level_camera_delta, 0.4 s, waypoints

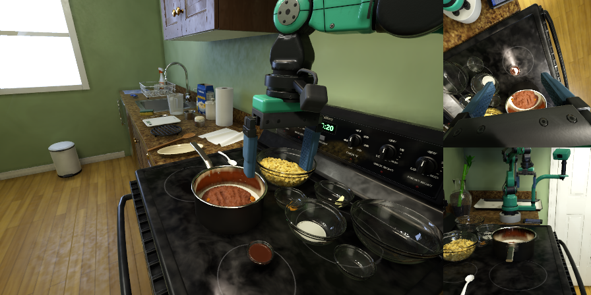R 80 141 262, -1 100 -2, -97 -1 -24, 76. Camera 417, 0 40 92, 100 0 0

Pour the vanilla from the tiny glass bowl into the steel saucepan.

R499549528497534500500
